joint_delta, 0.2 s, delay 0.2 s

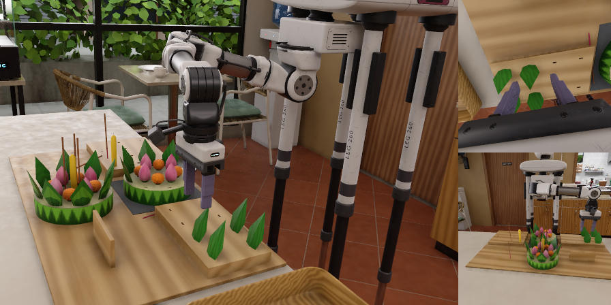R joints 10 104 -94 86 -75 88 73, 714 309 124, -1 -1 -100, 4 -100 1, 58. Torso joints 628. Base. Camera 1108 1036 517, -50 -79 -34, -85 52 6

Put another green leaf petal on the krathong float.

R483490485495491483553500 B500500500
